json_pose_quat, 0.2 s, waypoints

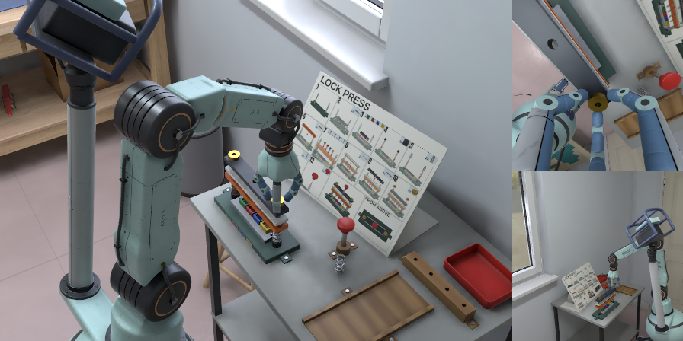R 322 59 967, 0 0 -100, 32 -95 0, 34, tips 0 -25 147, 21 12 147, -21 12 146. Base. Camera -353 -783 1990, 45 61 -65, 81 -59 0
{"arm": {"position": [0.322, 0.059, 0.967], "rotation": [0.001, 0.986, 0.165, 0.000], "gripper": 0.034, "thumb": [0.000, -0.025, 0.147], "index": [0.021, 0.012, 0.147], "middle": [-0.021, 0.012, 0.146]}, "base": [0.000, 0.000, 0.000]}

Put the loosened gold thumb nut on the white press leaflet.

{"arm": {"position": [0.322, 0.060, 0.967], "rotation": [0.001, 0.985, 0.175, 0.000], "gripper": 0.024, "thumb": [0.000, -0.020, 0.147], "index": [0.016, 0.009, 0.147], "middle": [-0.017, 0.010, 0.146]}}
